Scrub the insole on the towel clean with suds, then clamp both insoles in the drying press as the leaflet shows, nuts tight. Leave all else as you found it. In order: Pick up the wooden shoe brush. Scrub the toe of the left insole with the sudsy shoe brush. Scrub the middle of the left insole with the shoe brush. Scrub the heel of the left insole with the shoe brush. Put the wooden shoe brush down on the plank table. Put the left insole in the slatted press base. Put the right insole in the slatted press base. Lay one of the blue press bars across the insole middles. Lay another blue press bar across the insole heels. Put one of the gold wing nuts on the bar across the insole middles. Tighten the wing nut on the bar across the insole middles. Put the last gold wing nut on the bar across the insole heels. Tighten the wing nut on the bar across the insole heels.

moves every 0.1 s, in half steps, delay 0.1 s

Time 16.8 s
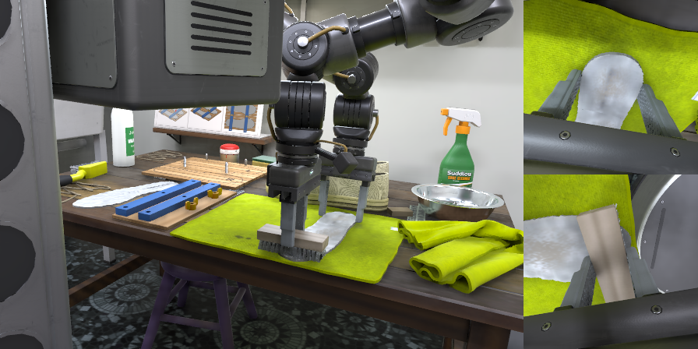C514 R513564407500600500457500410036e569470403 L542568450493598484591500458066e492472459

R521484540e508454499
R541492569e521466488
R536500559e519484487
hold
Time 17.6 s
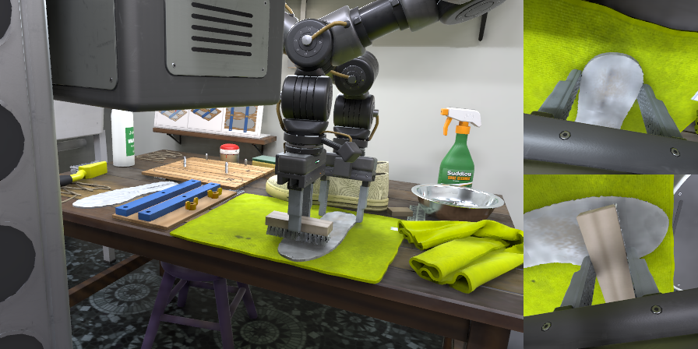C514 R518562418500600500458500409036e569462404 L542568450493598484591500458066e492472459

Re481462515
Re468438522
Re458430525
Re452432524
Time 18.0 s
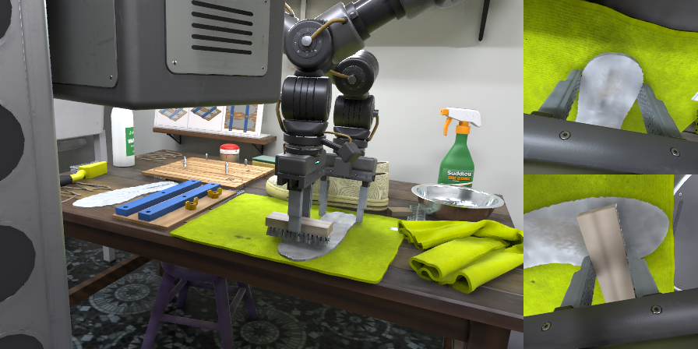C514 R518562417500600500458500409036e566456406 L542569450493598484591500458066e492472459

R500502500e460450519
R500512500e479490510
R510518495e517522493
R540514481e559540466
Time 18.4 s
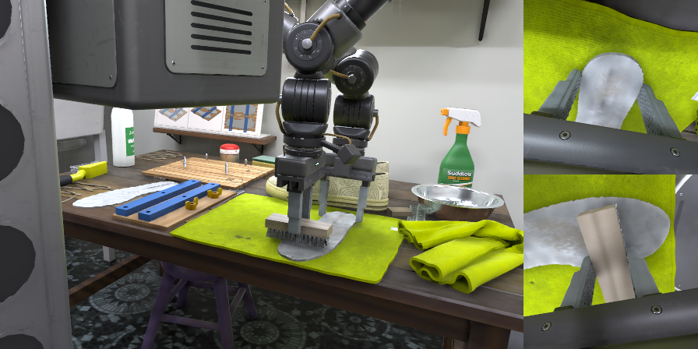C514 R518563417500600500458500409036e558447410 L542568450493598484591500458066e492472459

R571504469e595538437
R592504457e615548413
R573504465e586536426
R506504498e513526491
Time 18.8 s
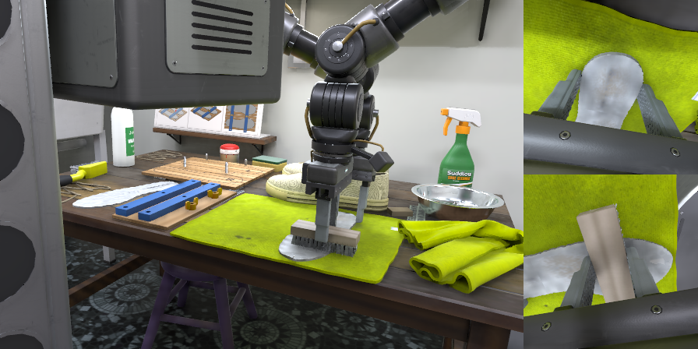C514 R531564412499600501458500409036e574454399 L542568450493598484591500458066e492472459

R437504531e444516552
R402502549e412514578
R427504537e434510553
R500504506500498502500
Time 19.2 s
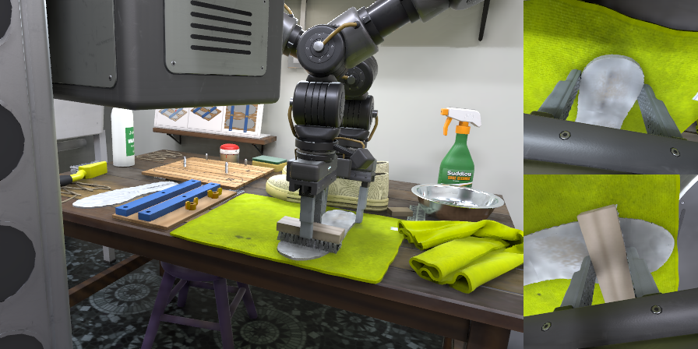C514 R521563417501600500457500410036e570457403 L542569450493598484591499458067e492472459

R566506479500496502500
R603504462500494502500
R578504474500494500500
R510504507500494498500
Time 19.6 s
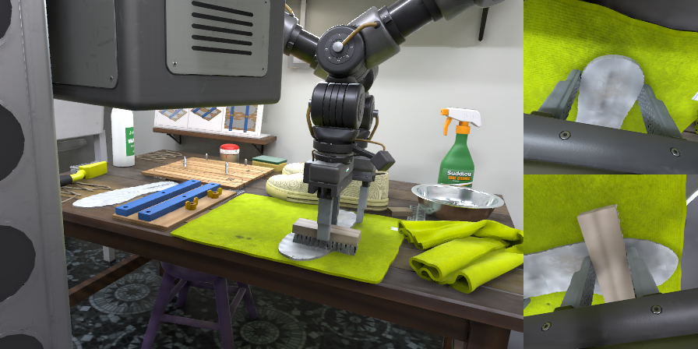C514 R532564413500600501460500408036e576457398 L542569450493598484591500458067e491472459

R441502540498492498500e440504556
R405502559e410506577
R430504545500494500500
R501504512502492500500
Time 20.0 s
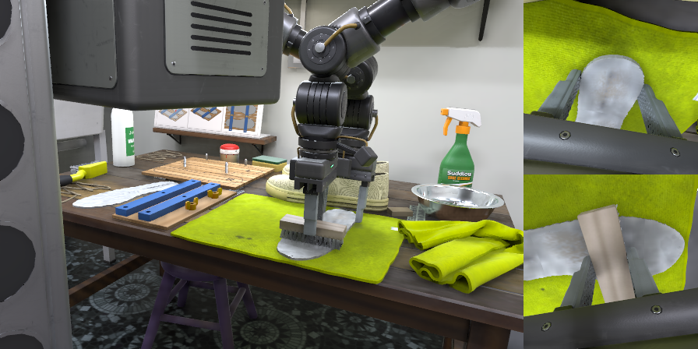C514 R522564421500600500463500407036e570457403 L542569450493599484590499457067e491472459

R570506479500492502500
R603506464500494502500
R578504474500494500500
R508504507500492498500e496498504
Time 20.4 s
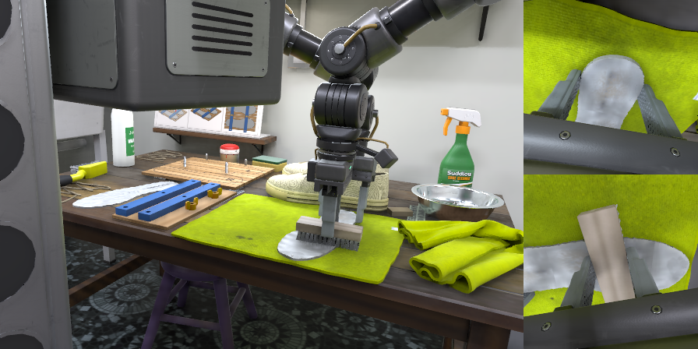C514 R532564418499600501468500405036e576456398 L542569450493598484590500457067e491472459

R441504540498492498500e442500554
R405502559498494498500
R432504545498492500500
R501504510500486500500
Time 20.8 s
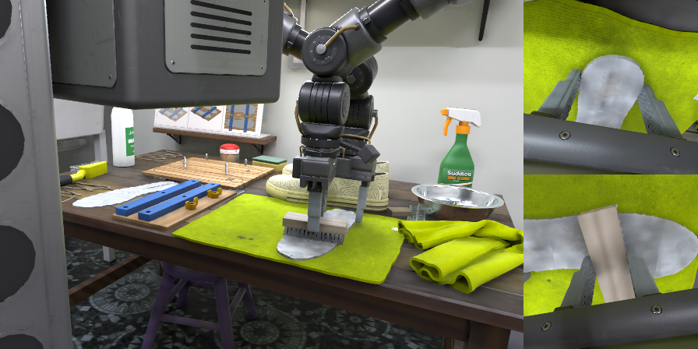C514 R524563425500600500473500404036e569456403 L542569450493598484590499457067e491472459

R568506479500480500500
R601506466500478500500
R578504476500476500500e552488454
R509504509500476500500e498494502
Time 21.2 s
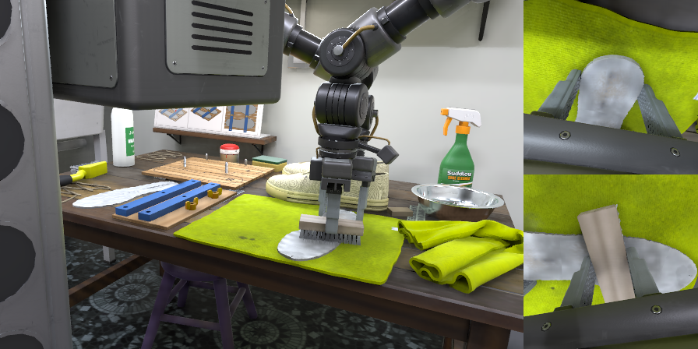C514 R535564422500600500485500401036e574455399 L542569450493598484590499457067e491472460

R443502542498476498500e444500550
R409504557498476498500e421518566
R431504543500480498500e442516546
R498504506500486500500
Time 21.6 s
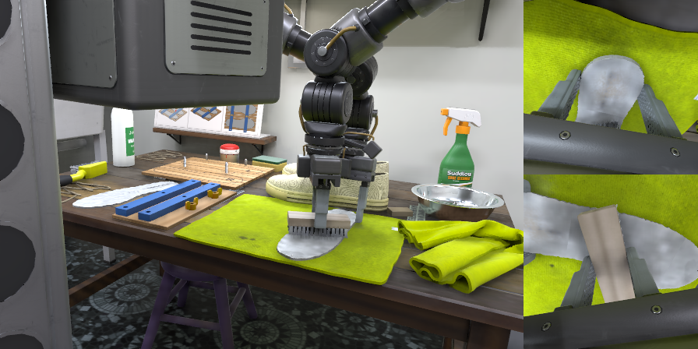C514 R528564428500600500500500400036e568455404 L542569450493598484590499457067e491472459

R562506475500490500500
R596506455500492502500e566484445
R571504465500492500500
R502504498
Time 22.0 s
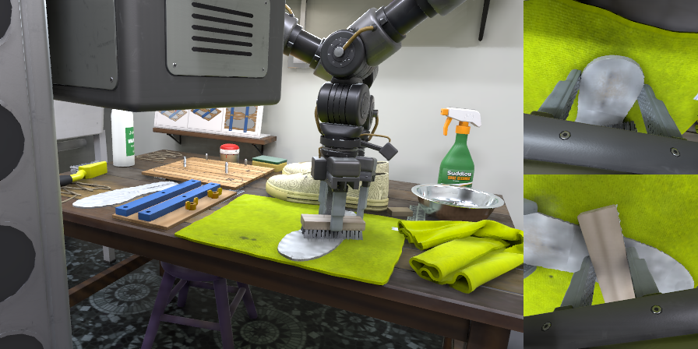C514 R536564425500600501508501400036e573454400 L542569450493598484590500457067e491472460

R439504531498494498500
R404504547498492498500
R427504535500492500500e440506546
R494504502500492502500e498510502
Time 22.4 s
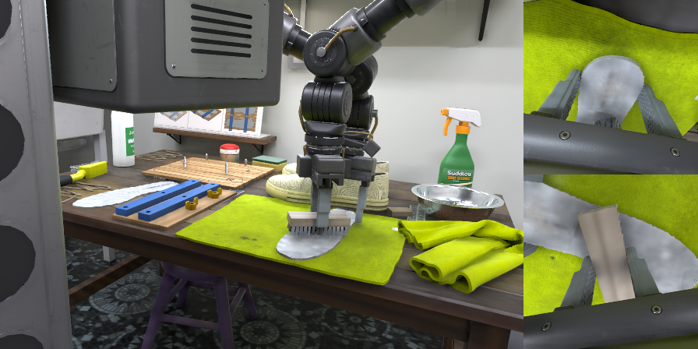C514 R526564431500600500513500401036e567454405 L542569450493598484590499457067e491472460

R558504472500494502500e555504460
R583506460500494502500e577516440
R571500465500494500500e564514445 L500500500500498502518
R540488481e541506463 L500500500500498500500
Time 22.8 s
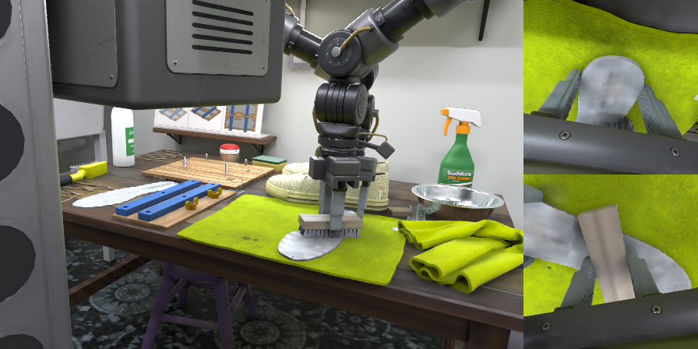C514 R535564426500600501517501402036e573455401 L542569450493598484590500457067e492472459

R525476488500502498500e520486479 L500490500
R533468484500510500500 L498466500500502498500
R558464472500516500500 L488446497502518496513
R583462460500524500500 L467448487503554490500
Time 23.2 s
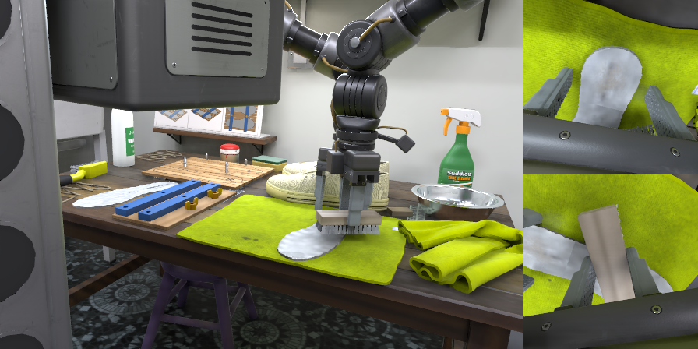C514 R542559423500600500514500401036e579453394 L542564450493598484590499457092e491470460

R598464457500528500500 L446462478503588486500e468432548
R599472463500530500500 L434474475503606482500e466432546
R586482478498526500500 L432482475505610484500
R564492501500520500500 L434486473507610486500
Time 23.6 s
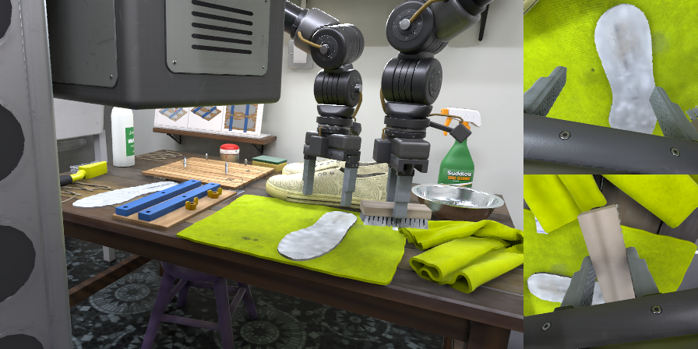C514 R561553416500600501496501400036e591447379 L532557445496599491550494414098e486457469

R543496521500514500500 L438486473507610488500
R527498534500510500500 L448486470507610490500
R521498538500508500500 L460488467504610494500
R519500540500508498500 L479492460504608498500e516480475
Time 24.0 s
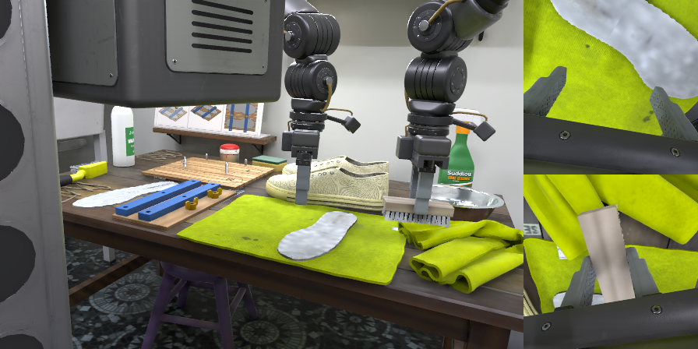C514 R569552420500600500486500401036e593447375 L520555440500600498476498403098e483447472

R519500540500508498500 L493494455502610498500e518492473
R515500541500508500500e482500529 L506496452500610500500e520506473
R509500543500508500500 L512494451500610500500e522508472
R500504546502506500500 L516496449500610500500e525510468
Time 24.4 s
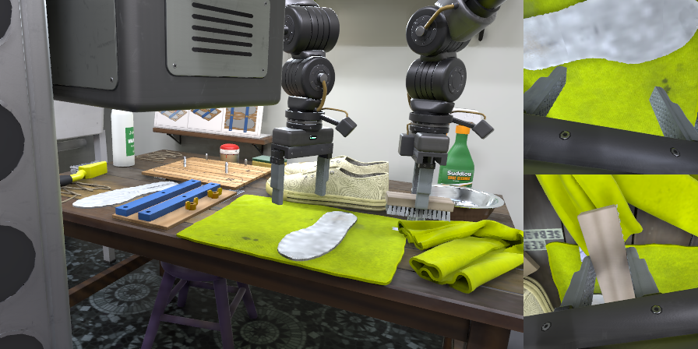C514 R572552427500600500481500402036e590448379 L519553432500600500421500438098e486445467

R489508545502506500500 L518498447500610500500e525516468
R475510544 L518498447500612500500e525514464
R463512539500502498500 L516498451500604500500e523506464
R459512533 L513496461500586500500e516508475
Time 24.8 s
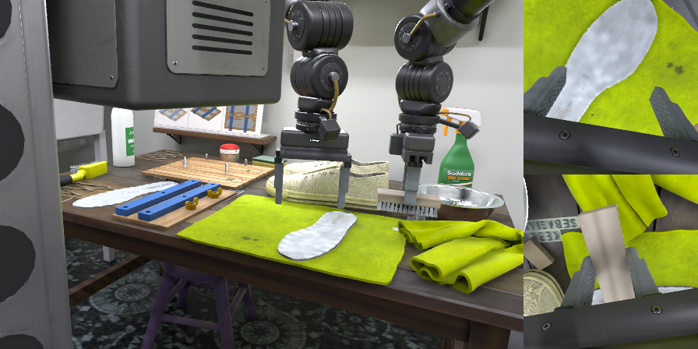C514 R569554437500600500477500403036e586450386 L523553421500600500402500519098e491447460

R464510523 L510498475500558500500e509508487
R479506512 L505500488500530500500e504506494
L500500496
hold
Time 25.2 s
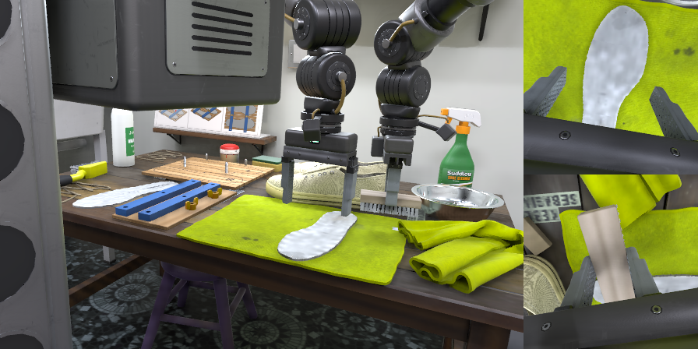C514 R564556441501600500477500403036e581452392 L524552416500600500414500552098e493448456

hold
L503524516500504500500
R496500502500502500500 L506550531500508500500
R479502512500506500500 L506568531500508500500
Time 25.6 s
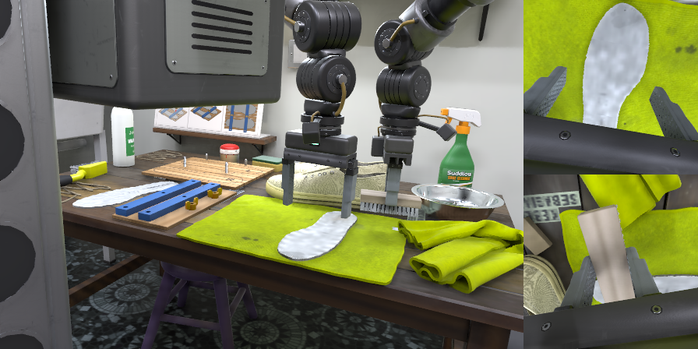C514 R564556441500600501477501403036e581452392 L525555418500600500415500553098e493449456

R454506523500510502500 L505568518
R429508535500514500500 L501554508500502500500
R413510541500518500500 L500536504500502500460e498540504
R404512547500520500500 L500518502500502498460
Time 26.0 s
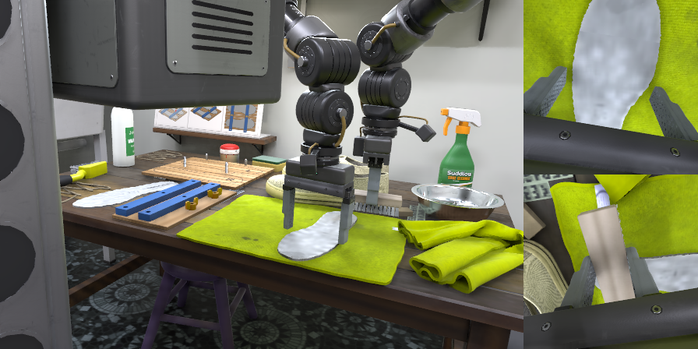C514 R554557446500600501470501405036e577454397 L525567421499600500417500556098e494459457

R408514545500518500500 L500508500500500498460
R433522533500514500500 L502500500500500500490
R461532517500508500500 L500502500500500500490
R485528507 L500502500500500500490
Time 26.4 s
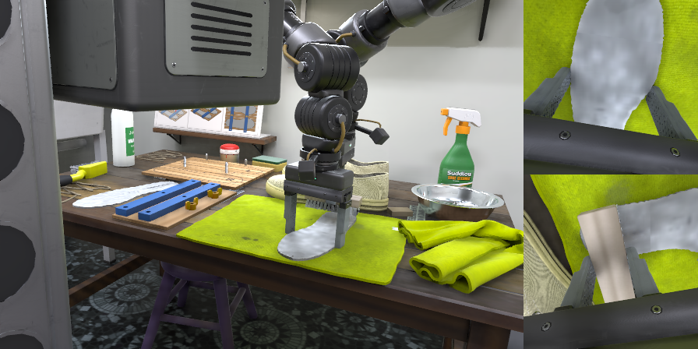C514 R538561453500600500459500409036e565459407 L525569422500600500417500556088e493462458

R500518500
R525508486e519498487
R555504468e542488471
R578502454
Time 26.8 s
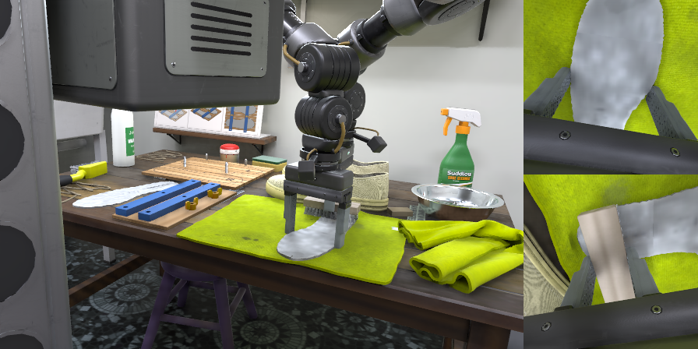C514 R540564452501600500459500409036e564462407 L525569421499600500417500557088e493462458

R576502456
R519502485
R456500523
R414502546
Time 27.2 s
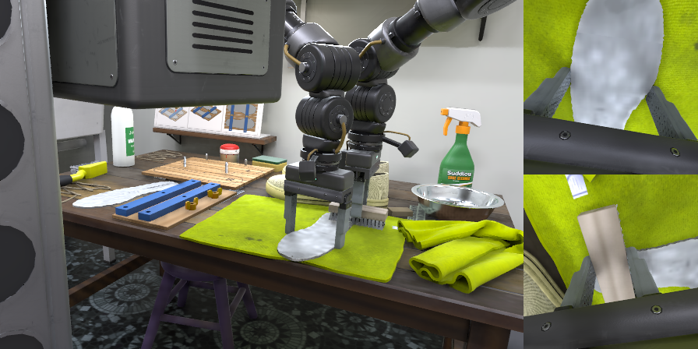C514 R549564446500600500458500409036e574461400 L525569421499600500417499556088e493462458

R418502544
R475502510
R540502475e534492479
R584502452
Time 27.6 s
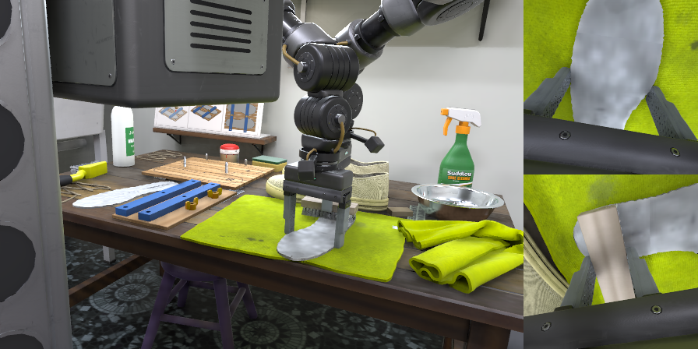C514 R538564452500600500459500409036e564463408 L525569421500600499417500556088e493462458

R580502454
R521502486
R458502521
R416502544
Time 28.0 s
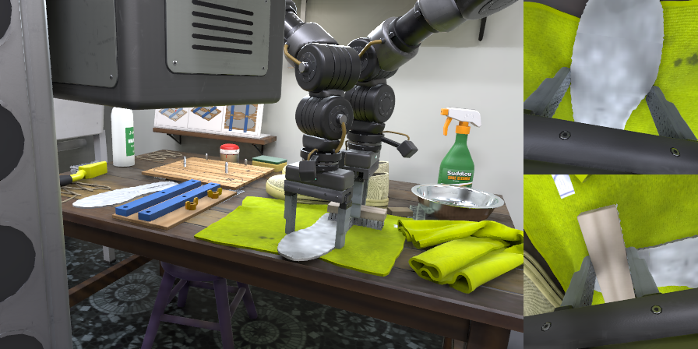C514 R549564445499600501458500409036e574461400 L525569421499600500417500556088e493462458

R419502542
R475502510e481498515
R538502475
R578502456
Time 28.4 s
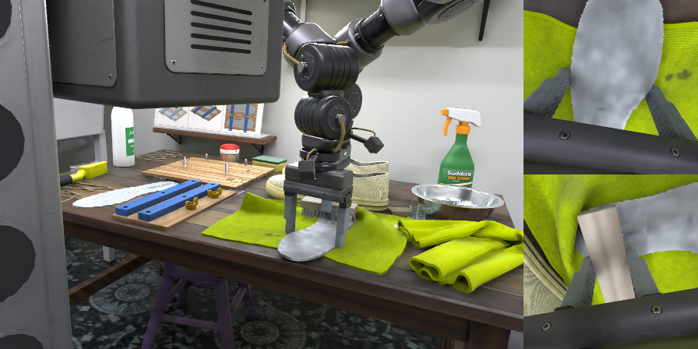C514 R538564451501600500459500409036e564462408 L525569421500600499418501557088e493462458

R573500457
R546490473
R521478488500498500500
R511464491500482500500
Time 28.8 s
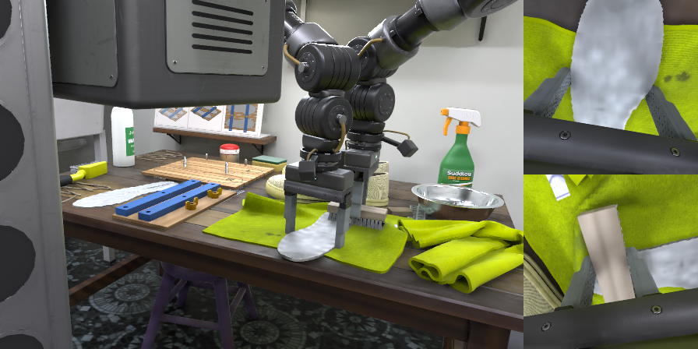C514 R549563444500600501459500409036e574460399 L525569422500600500417500556088e493462458

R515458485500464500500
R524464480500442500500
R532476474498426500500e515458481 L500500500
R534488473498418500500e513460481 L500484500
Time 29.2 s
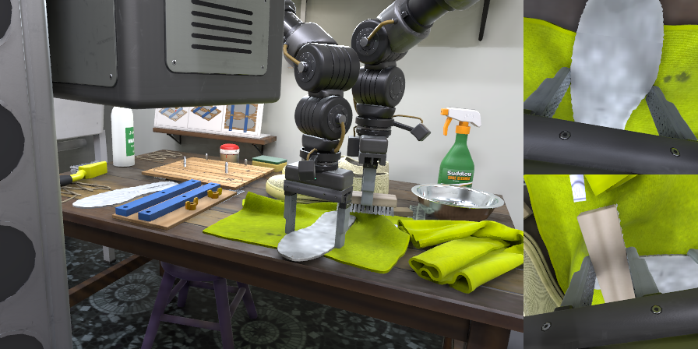C514 R553556441500600501486501401036e578453396 L525569422500600500417500556088e493462458

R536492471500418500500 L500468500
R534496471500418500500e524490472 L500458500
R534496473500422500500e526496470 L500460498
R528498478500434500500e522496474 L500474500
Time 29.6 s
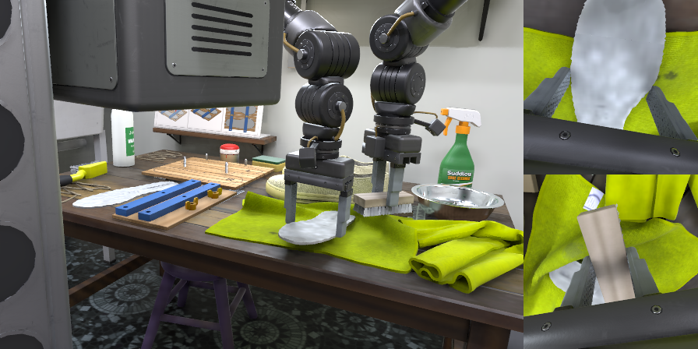C514 R559554436500600500535500406036e581448392 L525564422500600500417500556089e493458459

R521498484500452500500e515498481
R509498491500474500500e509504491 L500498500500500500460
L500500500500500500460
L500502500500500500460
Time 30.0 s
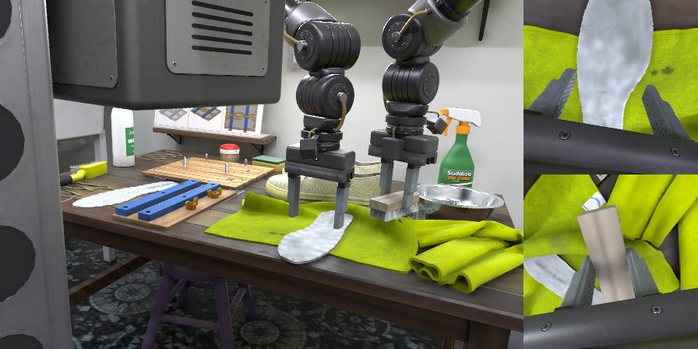C514 R564554432500600500566500425036e585448388 L525560422500600500417500556078e492455459

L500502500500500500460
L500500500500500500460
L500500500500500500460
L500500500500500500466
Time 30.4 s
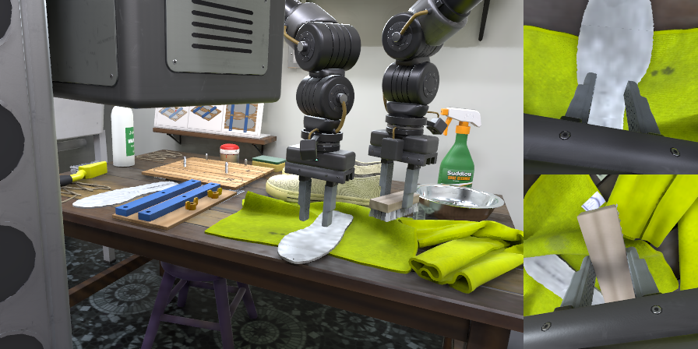C514 R564554432500600500566500425036e585448387 L525561422500600500417500556027e493455459

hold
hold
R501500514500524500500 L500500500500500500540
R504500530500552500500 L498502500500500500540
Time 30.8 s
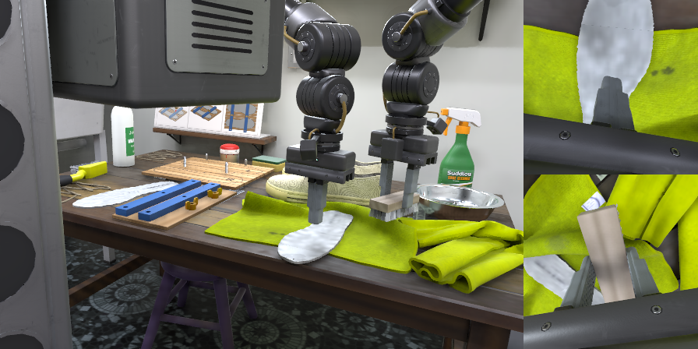C514 R564554432500600500565500424036e585448387 L525561422500600500417500556000e493455459

R504500546500578500500 L498514498500496500540
R506500555500590500500 L496528496500494500540
R504500558500598500500 L498532496500494500540
R506502559500600498500 L498528498500496500540e498534502
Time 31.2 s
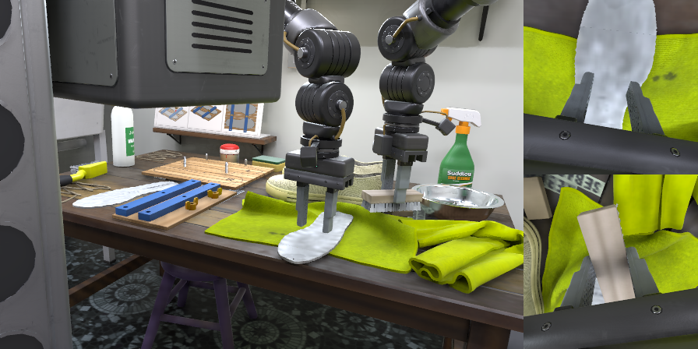C514 R565554442499600500517500401036e582452391 L525564421500600500416500554047e493458459

R506502559500600498500 L500522500500498500540e493534508
R506506557500596500500 L498520500500500500460e493532508
R503532538500568500500 L500512500500500500460
R502556520500536500500 L502504500500500498460
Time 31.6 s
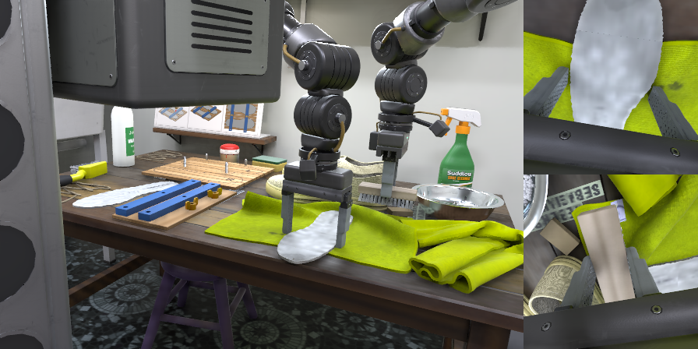C514 R566555453499600500452500412036e576459398 L525569421500600500415500553094e492464459

R500558506500512498500 L500502500500500500490
R502540502 L498504500500500500490
R500518502 L498504500500500500490
R500506500 L498504500500500500490
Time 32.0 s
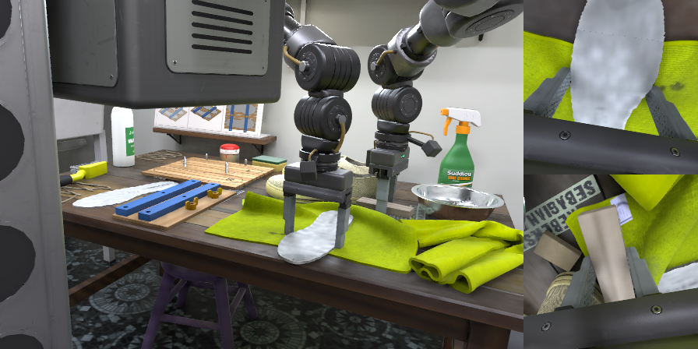C514 R566565454500600499444500417036e572467401 L525569421500600500415500553088e492465459

L500504500
hold
hold
hold
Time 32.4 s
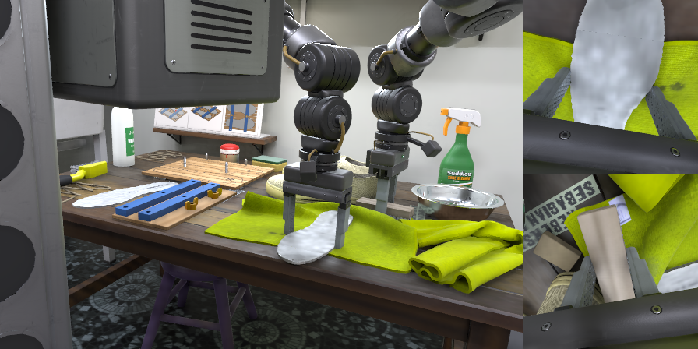C514 R566565454500600500444500417036e572467401 L525569421500600500415500553088e492465459

hold
hold
L491504491
L479504482
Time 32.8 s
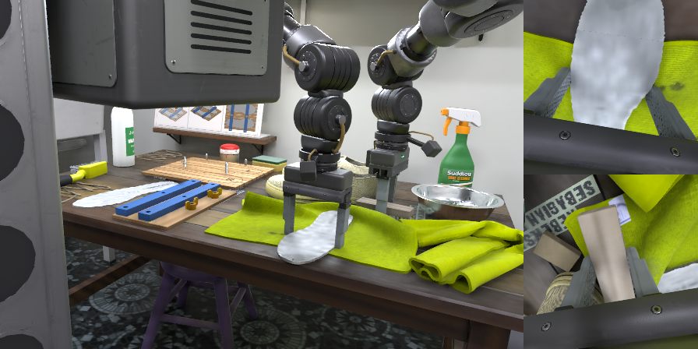C514 R566565454500600500444500417036e572467401 L525569421500600500415500553088e492465459

L474504476
R500506500502500500500 L472504476
L472504476
L472504478
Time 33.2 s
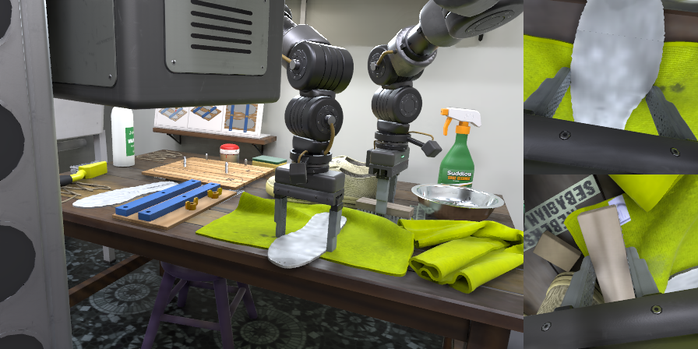C514 R566565454500600500444500417036e572467401 L520569417500600500415500553088e492466459

L474504478
L476504478e500520496
L483504485e498518500
Le498510502
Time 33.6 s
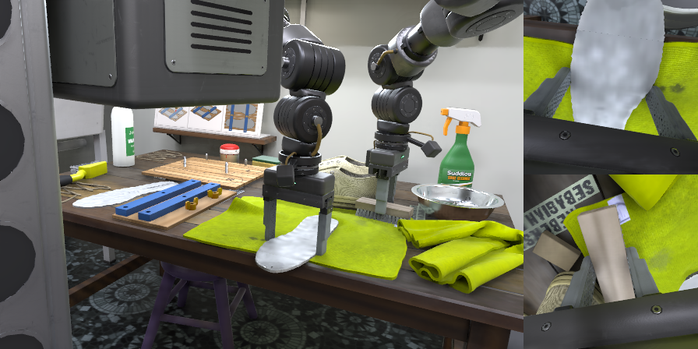C514 R566565454500600500444500417036e573467400 L516569413500600500415500553088e492467459

hold
hold
hold
hold
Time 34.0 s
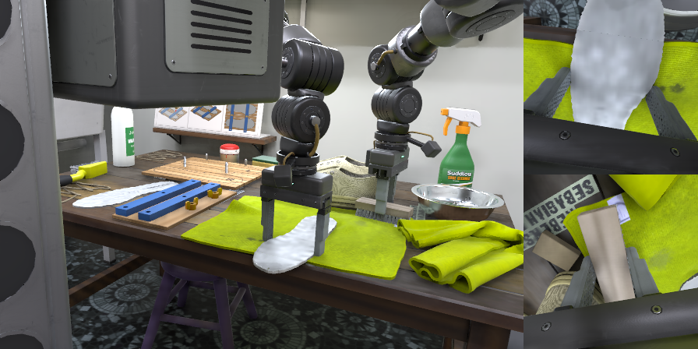C514 R566565454500600500444500417036e573467400 L515569413500600500415500553088e492468459

hold
hold
hold
hold
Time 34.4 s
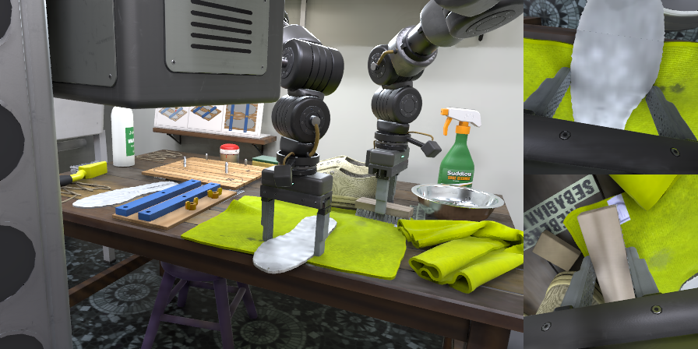C514 R566565454500600500444500417036e573467400 L515569413500600500415500553088e492468459

hold
hold
hold
hold
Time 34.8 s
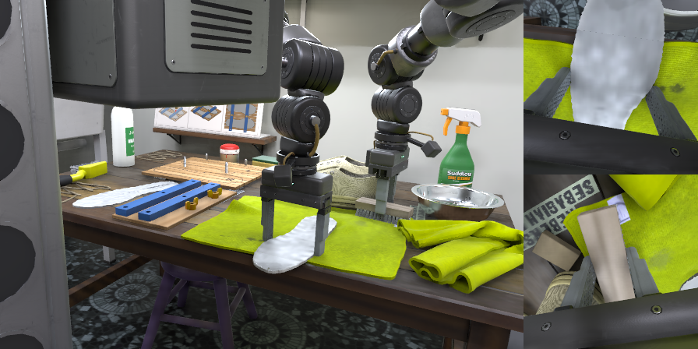C514 R566565454500600500444500417036e573467400 L515569413500600500415500553088e492468459

hold
hold
hold
hold
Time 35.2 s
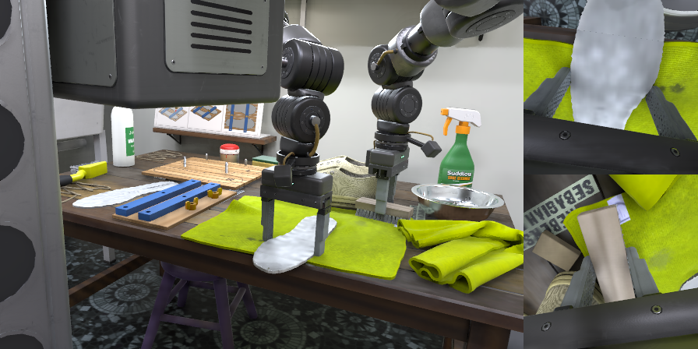C514 R566565454500600500444500417036e573467400 L515569413500600500415500553088e492468459

hold
hold
hold
hold
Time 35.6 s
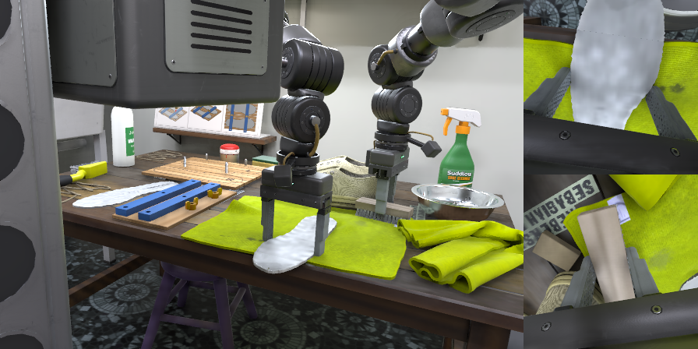C514 R566565454500600500444500417036e573467400 L515569413500600500415500553088e492468459

hold
hold
hold
hold
